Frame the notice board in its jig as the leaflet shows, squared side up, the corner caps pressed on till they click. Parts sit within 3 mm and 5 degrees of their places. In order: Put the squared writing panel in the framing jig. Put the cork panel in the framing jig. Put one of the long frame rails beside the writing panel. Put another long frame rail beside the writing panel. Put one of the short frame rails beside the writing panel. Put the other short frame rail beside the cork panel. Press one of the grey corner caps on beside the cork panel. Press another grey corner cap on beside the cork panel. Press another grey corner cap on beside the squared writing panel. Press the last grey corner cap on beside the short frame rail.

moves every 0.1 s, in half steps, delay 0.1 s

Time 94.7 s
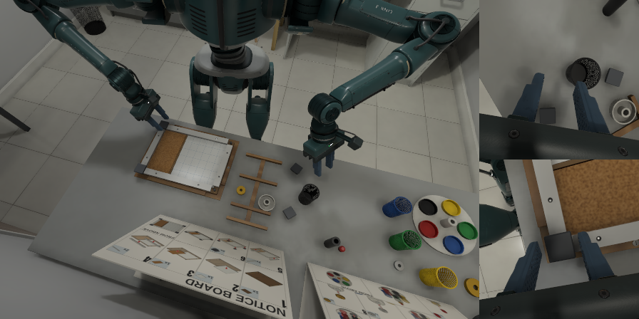C563 R427681382535593490472500404046e356592426 L564658320524591465417500444041e614586377

R470462446498528498500 L438522436498510498500
R459464430497534496500 L430516427498510498500
R456464425499536496500 L430512425498510500500
R456466425500538498500 L433522431498512500500
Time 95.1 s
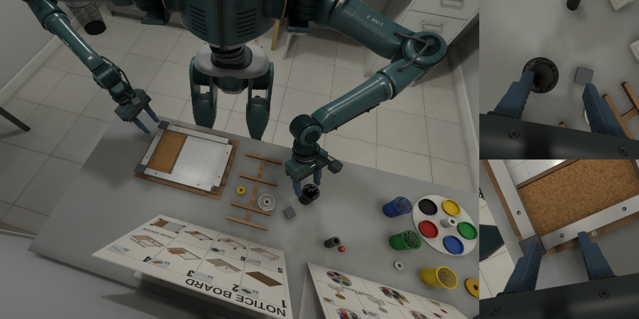C563 R420672370534592482452500412046e356589430 L550663305522590463413501450060e602589362

R456466425498538498500 L440536438498512500500
R456466425498536498500 L460546458498508500500
R456466425498536498500 L480544479498506500500e470518483
R458466426498536498500 L493528493
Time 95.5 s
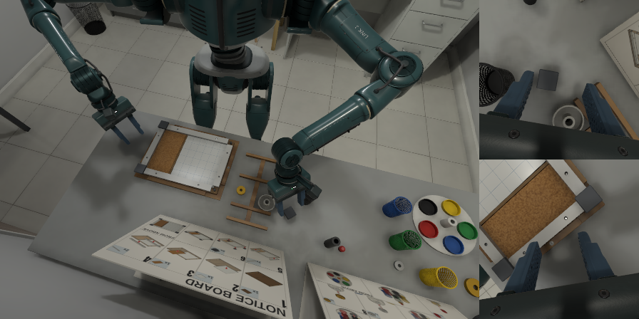C563 R410665354529592472429500429046e356588428 L539671294520590461410500456060e589593352

R459466430496534499500
R465472441496528499500e500494476
R474480458498520500500
R486490476500512500500
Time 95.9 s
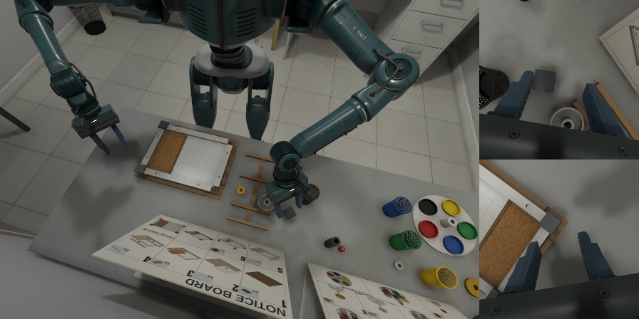C563 R402658339522591464415500447046e356588423 L538673294519590460410500457060e587594351

hold
R500498500
hold
R500500500
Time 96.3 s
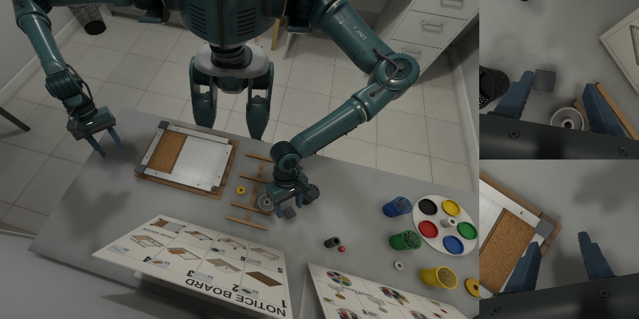C563 R401657338521591464413500450046e356588422 L538673294519590460410500457060e587594351

hold
R500502500
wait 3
L509518503500498500486
L517538505500496500500
L519552507500494500500
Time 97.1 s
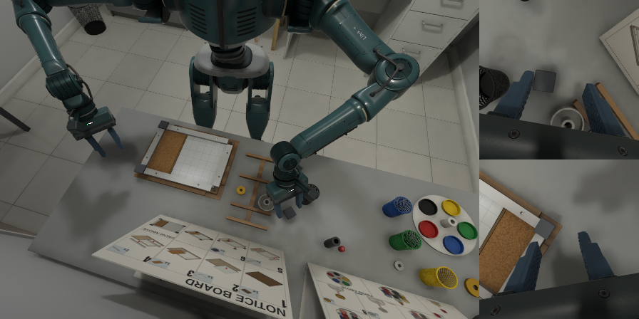C563 R401657338521591464413500450046e356588422 L539673294519590460410500457060e587595351

L517554505500494500500
L511548504
L502536502
L500520500
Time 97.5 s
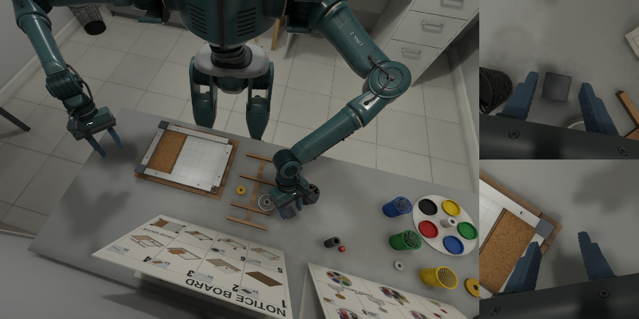C563 R401657338521591464413500450046e356588422 L543686295521590461412500453046e587600352

hold
hold
L500500502500500500460
L500500500500500500460
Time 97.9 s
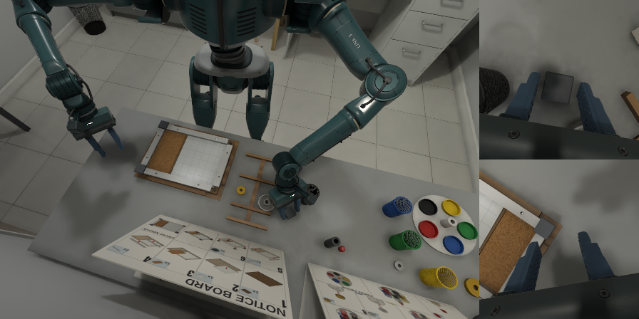C563 R401657338521591464413500450046e356588422 L543688295521590461411500453046e586602352

L500500500500500500460
hold
hold
hold
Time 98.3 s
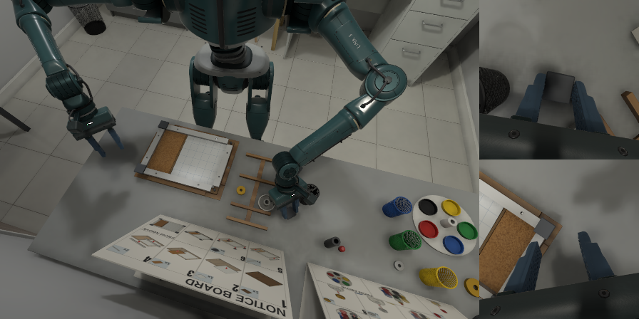C563 R401657338521591464413500450046e356588422 L543688295521590461411500453033e586602352

L500500500500500500510
hold
hold
hold
hold
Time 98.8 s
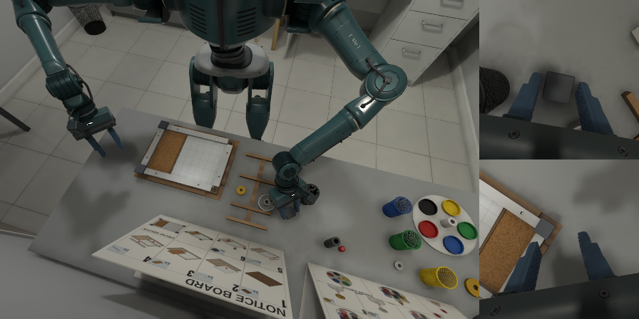C563 R401657338521591464413500450046e356588422 L543688295521590461411500453043e586602352

hold
L500502500
L500506500500500500460
L500506500500500500460
L500502500500500500460
L500500500500500500466
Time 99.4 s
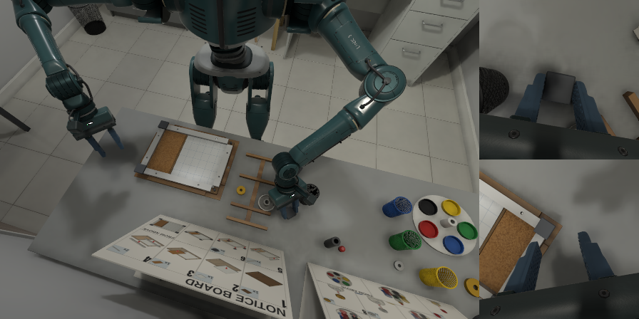C563 R401657338521591464413500450046e356588422 L543689295521590461411500453034e586602352

hold
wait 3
L498476500500502500500
L494452501500506500500
L475438511500516500500
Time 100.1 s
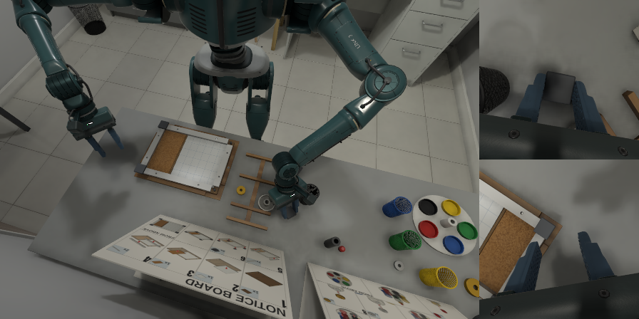C563 R401657338521591464413500450046e356588422 L543689295521590461411500454033e587601352

L451436519502526500500e503462493
L430448527502528500500
R500500500 L413466534500530500500
L407482537500530500500
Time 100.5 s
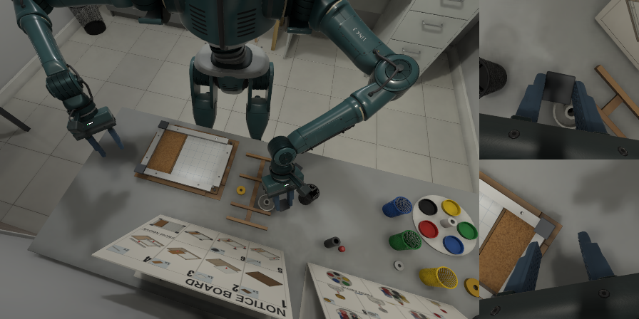C563 R401657338521591464413500450046e356589422 L533674299514590458405500469033e587595351

L405492538500530500500e453498476
L403498538500530500500
L403498538500530500500
L405500538502530502500
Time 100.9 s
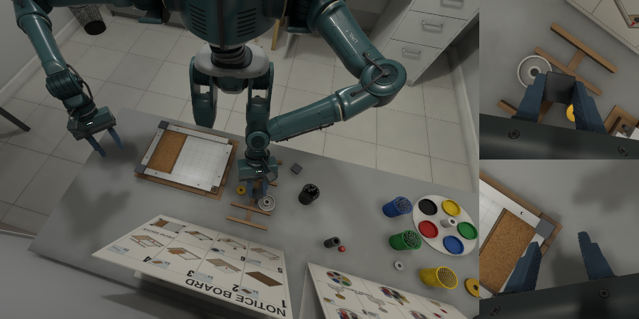C563 R401657338521591464413500450046e356588422 L511672307504590456400500492033e578594346

L405502538502530502500e436506481
L405508538500530500500e430504482
L411514534500528500500
L434526526500524502500
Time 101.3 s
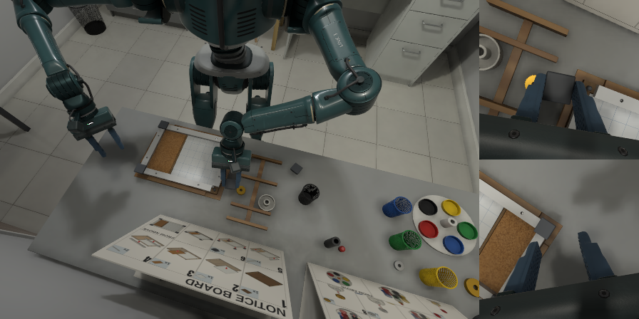C563 R402657338521591464413500450046e356588422 L493672314495590457401500512033e564596342

L456530516500518502500
L481520508500510500500
L494506503
hold
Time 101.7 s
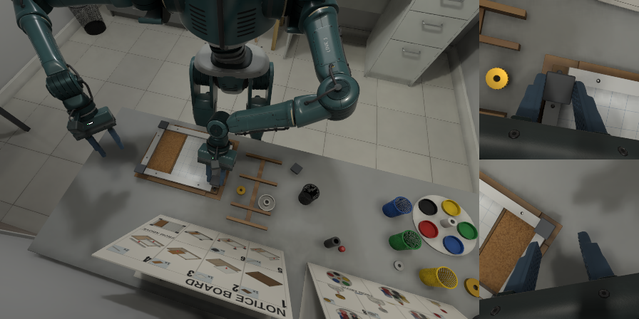C563 R401657338521591464413500450046e356588422 L480677319488590459404500528033e556600341

hold
L498506490
L496510480
L494512477
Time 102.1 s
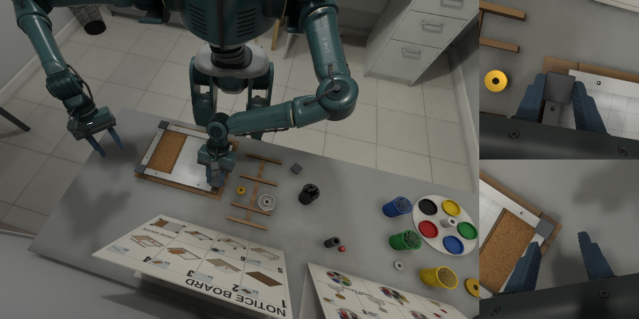C563 R401657338521591464413500450046e356588422 L480678318488590458404501528033e556600341

L494512481
L496510489
L499508496
L500506500
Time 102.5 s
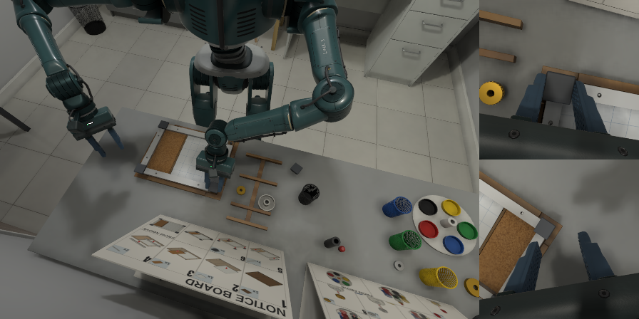C563 R401657338521591464413500450046e356588422 L479681314488590458404500528033e554602341

L500506500
L498506502
L499504504
L499502504
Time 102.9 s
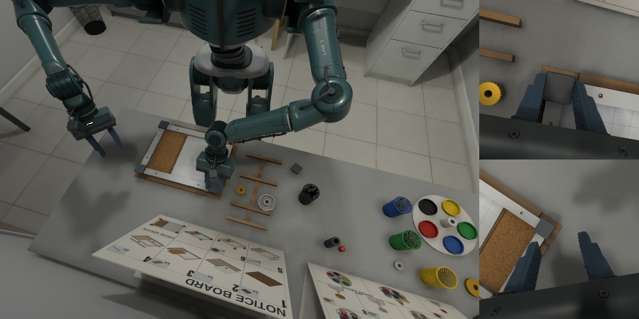C563 R401657338521591464413500450046e356588422 L479682315488590458404500528033e554603342

L498504502
L500506500
L502506498
L502508498
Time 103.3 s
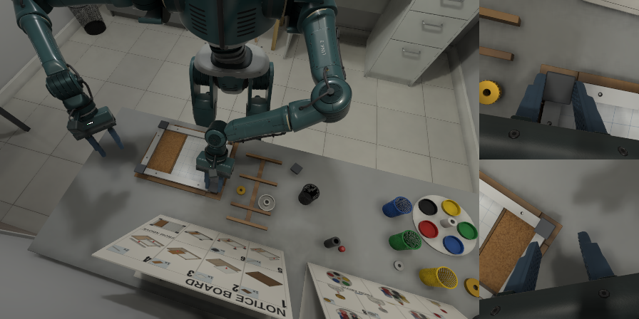C563 R401657338521591464413500450046e356588422 L478682315488590458404500528033e554603342

L502508498500498500500
hold
hold
L504500497
L503496495
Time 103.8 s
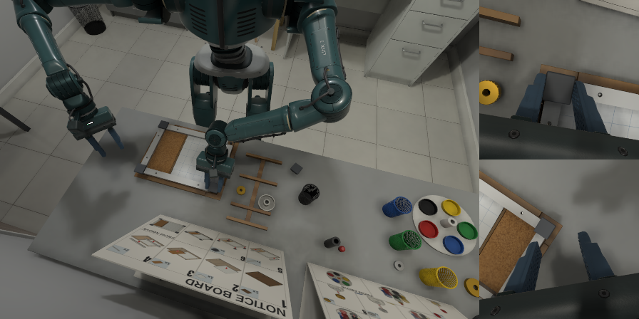C563 R401657338521591464413500450046e356588422 L478682315488590458404500528033e554603342

L501494496
hold
L500496500500502500500
hold
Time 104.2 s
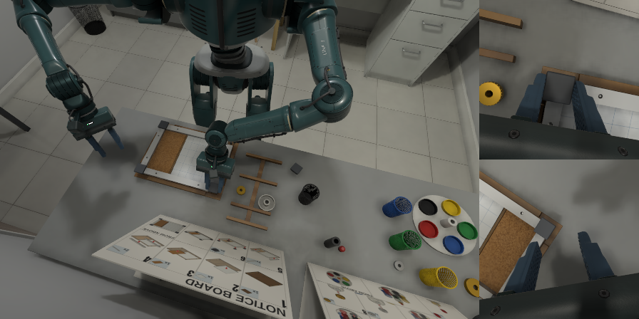C563 R401657338521591464413500450046e356588422 L479682314488590458404500527033e554603342

L500500500
L500504502
hold
L498504502
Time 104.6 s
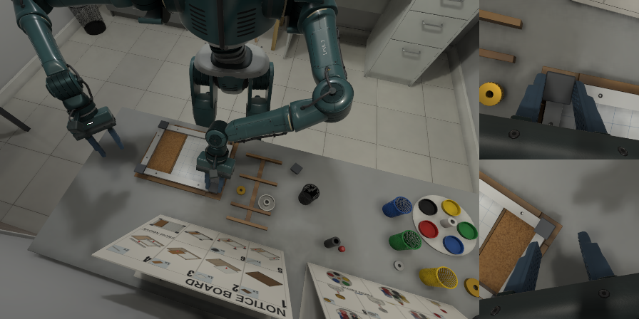C563 R401657338521591464413500450046e356588422 L479682314488590458404500528033e554603342

L497504505
L498504502
L500506500
L502506498
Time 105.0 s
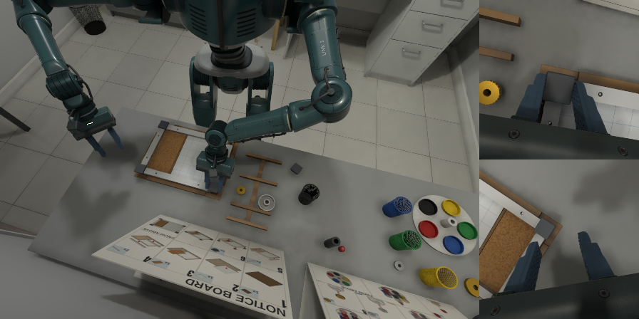C563 R401657338521591464413500450046e356588422 L478682315488590458404500528033e554603342

hold
hold
L502490500
L500478502e501482496
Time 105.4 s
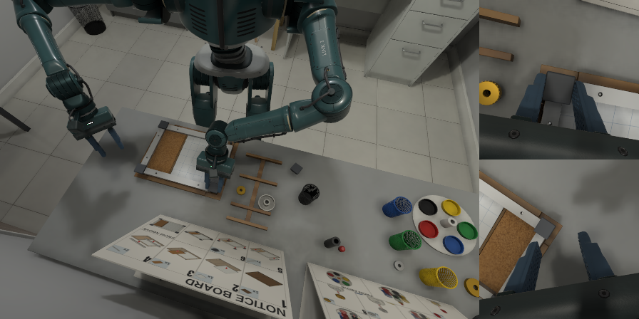C563 R401657338521591464413500450046e356588422 L478682315488590458404500528033e554603342

L491476516e493482495
L484488533
L479496540
L477500543
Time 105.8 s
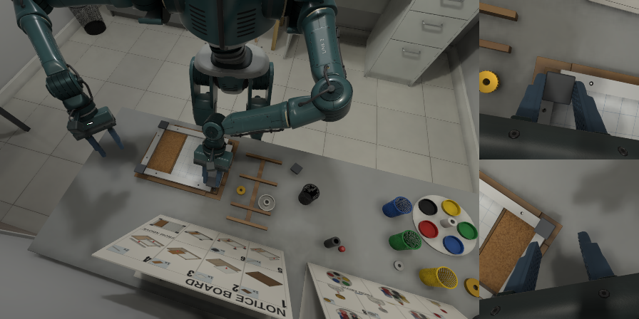C563 R401657338521591464413500450046e356589422 L476679320488590458404500528033e553601341

L479500542
L481502540
L487510527
L494520511
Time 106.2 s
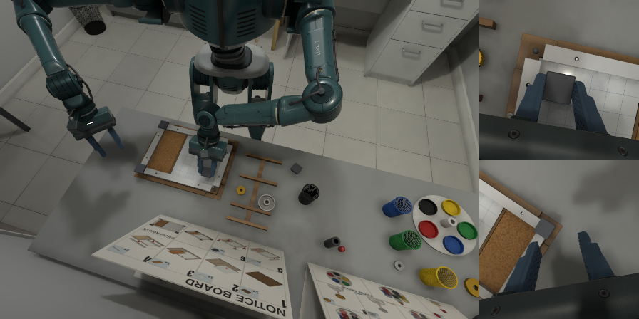C563 R401657338521591464413500450046e356589422 L472679328488590458404500528033e549603341

L499524504
L500522502500500500510
L500514500500500500508
hold
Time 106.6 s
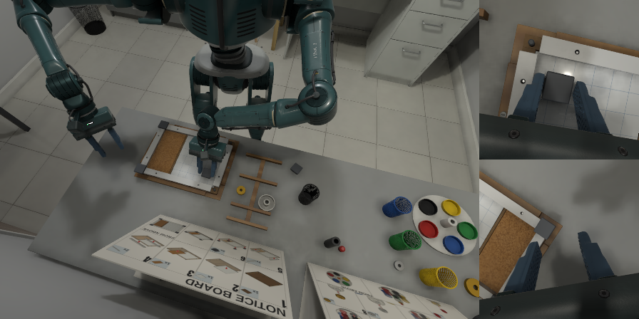C563 R401657338521591464413500450046e356589422 L471684329488590458404500528041e547606342

hold
hold
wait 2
L500500500498498500460
hold
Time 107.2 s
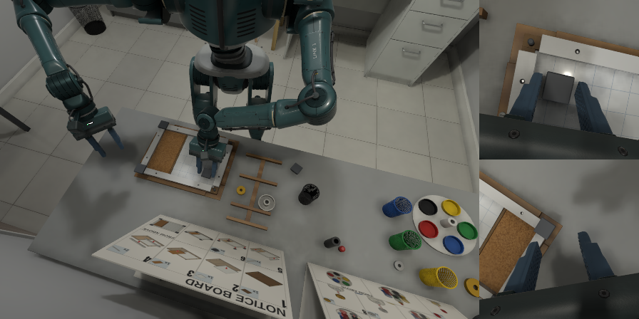C563 R401657338521591464413500450046e356589422 L471684329488590458404500528041e547607342

L500502500
hold
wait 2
L500486500
L502472498e503476493
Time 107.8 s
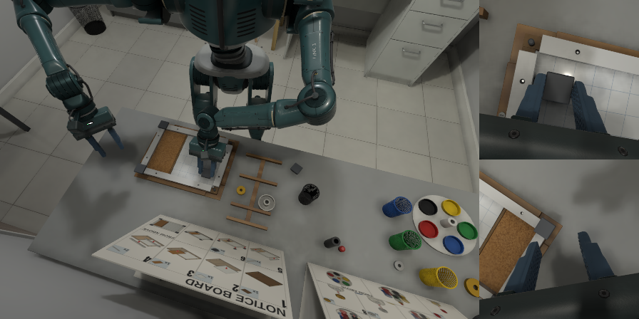C563 R401657338521591464413500450046e356589422 L471684329488590457404500527033e547607342

L506468491
L513476481
L518486474
L521494470
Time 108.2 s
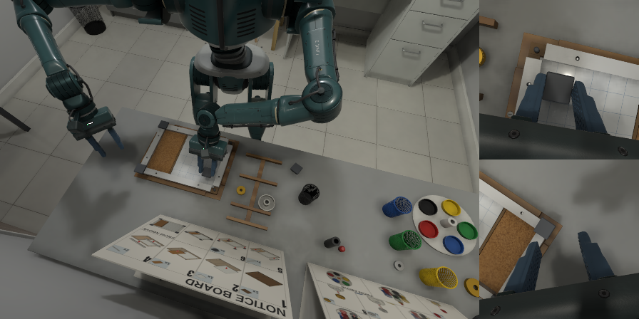C563 R401657338521591464413500450046e356589422 L473678327488590458404500527033e549602341

L515500481
L505500493
L500500500
hold
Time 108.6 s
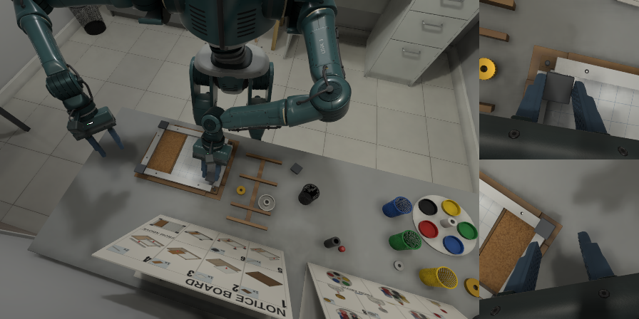C563 R401657338521591464413500450046e356589422 L476677323488590457404500527033e552601341

L500502498
L505506483
L510510468
L513514461
L512512463
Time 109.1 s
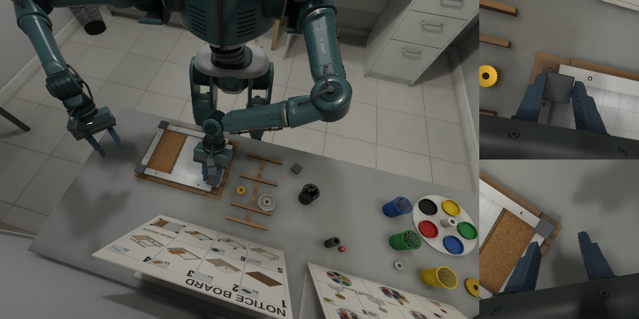C563 R401657338521591464413500450046e356589422 L477679319488590457404500527033e553601341

L506510477
L503508491
L500506500
L500506500
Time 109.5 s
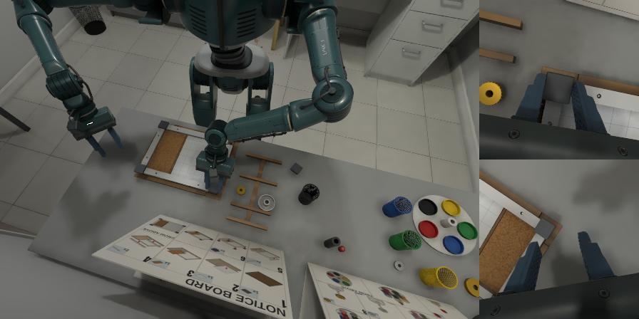C563 R401657338521591464413500450046e356589422 L479681314488590458404500527033e554602341

L498506502
L499504504
L497506505
L498506502
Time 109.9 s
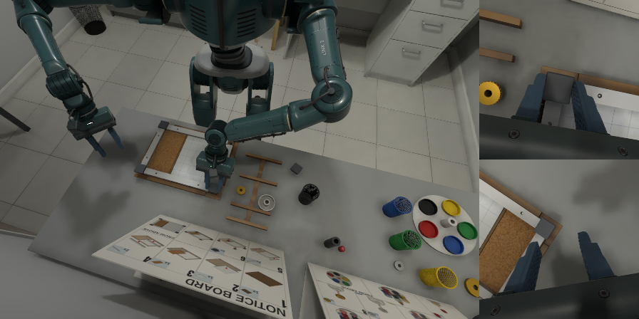C563 R401657338521591464413500450046e356589422 L478682315488590457404500527033e554603342

L500506500
L500506500
hold
hold
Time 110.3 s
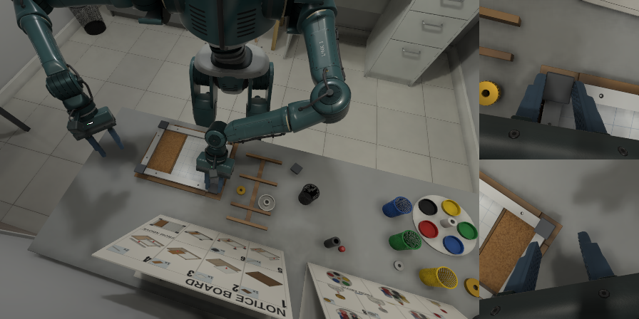C563 R401657338521591464413500450046e356589422 L478683315488590457404500527033e554604342

L500500500
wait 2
L500504500
L500508500
L500512500
L500516500
L500520500
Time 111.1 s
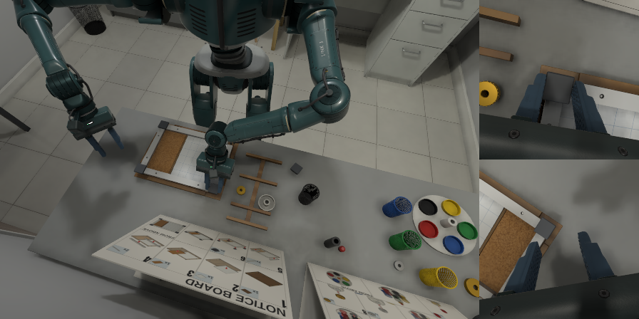C563 R402657338521591464413500450046e356589422 L478684315488589457404500527033e554604342

L500524502
hold
L500522502
L500514502e494498499
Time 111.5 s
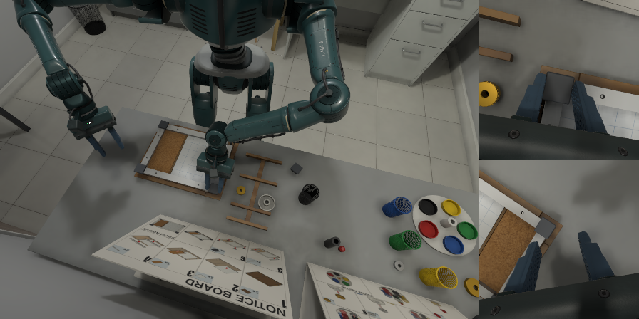C563 R402657338521591463413500450046e356589422 L478684315488589456404500527033e554605342

L500502502
L500496502
L500492500
hold
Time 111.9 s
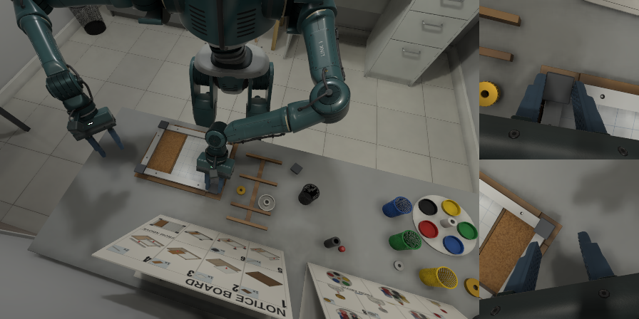C563 R401658338521591464413500450046e356589422 L478684315488590457404500527033e553603342

L498492500
hold
hold
L500502500
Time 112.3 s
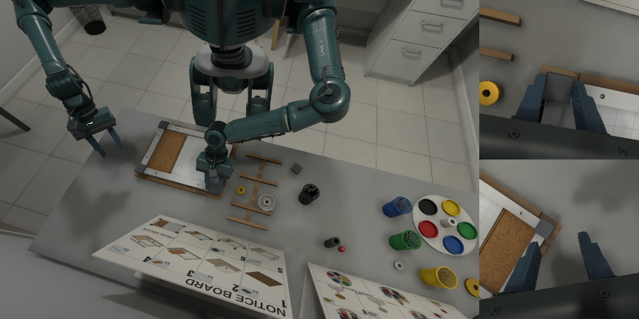C563 R401657338521591464413500450046e356588422 L478683315489590457404501527033e553603341

L500508500500500502513
hold
hold
hold
